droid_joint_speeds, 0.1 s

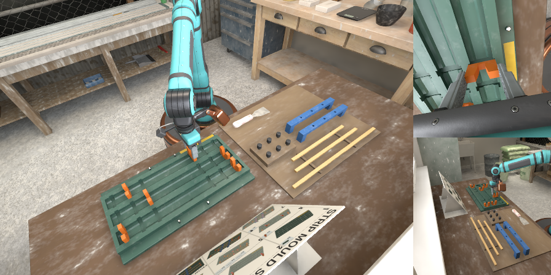R joints 54 5 103 0 72 -124, 430 -516 75, 0 0 -100, -93 36 0, 51. Base. Camera 822 -851 695, -45 50 -74, 80 59 -9

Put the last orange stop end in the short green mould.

[0.00, 0.02, 0.07, 0.00, -0.09, 0.00, 0.63, 0.000, 0.000, 0.00]
